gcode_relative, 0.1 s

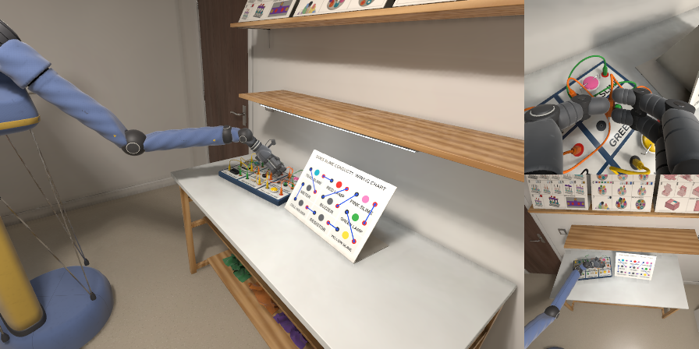R 881 -934 108, 38 -64 -67, -85 -53 2, 2, tips 0 -14 159, 15 10 160, -15 11 160. Base. Camera -237 -1594 691, 74 52 -42, 58 -81 1

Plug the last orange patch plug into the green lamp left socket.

G91 G1 X3.2 Y0.7 Z-8.8 A-0.1 B-0.8 C-0.5 S0.0
